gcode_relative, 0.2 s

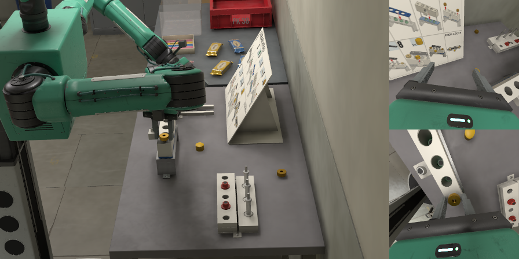R 378 74 138, 0 0 -100, 97 -23 0, 37. L 482 349 159, 69 -40 -60, -50 -86 1, 96. Base. Camera 558 -1699 1195, -4 86 -51, 100 2 -5

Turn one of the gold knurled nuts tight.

T1 G91 G1 X-0.6 Y-0.1 Z-0.8 A-0.1 B0.0 C0.2 S23.8
